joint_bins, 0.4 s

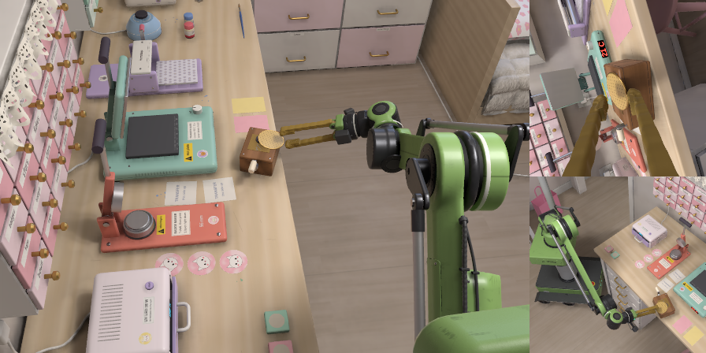R joints 52 53 130 69 82 3, 771 -555 80, 81 46 -37, -32 -18 -93, 30. Torso joints 128. Camera 196 295 1055, 41 -53 -74, -79 -62 1

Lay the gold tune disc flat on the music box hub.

124 127 125 128 124 130 80 128
